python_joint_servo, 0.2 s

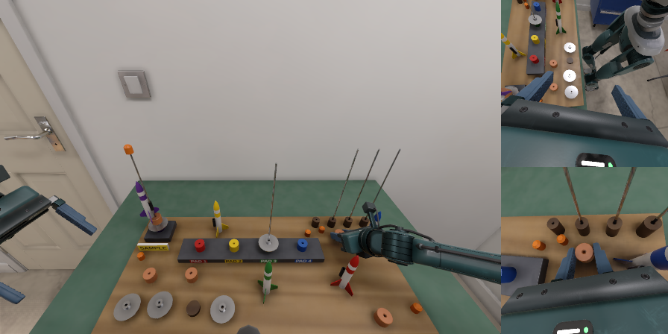R joints 61 64 -97 103 21 -29 -114, 519 -289 31, 68 18 -71, 26 -97 0, 33. L joints 96 92 -96 111 135 -88 93, 310 321 258, -19 -68 -70, -96 26 1, 110. Torso joints 411. Base. Head 0 35. Camera 117 -1 576, 82 -1 -57, -1 -100 0
right.servo_j([1.057, 1.121, -1.687, 1.803, 0.360, -0.512, -1.987])
right.gripper.move(0.033)
left.servo_j([1.670, 1.607, -1.671, 1.929, 2.357, -1.538, 1.616])
left.gripper.move(0.110)
torso.move(0.411)
base.move(0.000, 0.000, 0.000)
head.move(-0.008, 0.611)

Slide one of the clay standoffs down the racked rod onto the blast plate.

right.gripper.move(0.028)
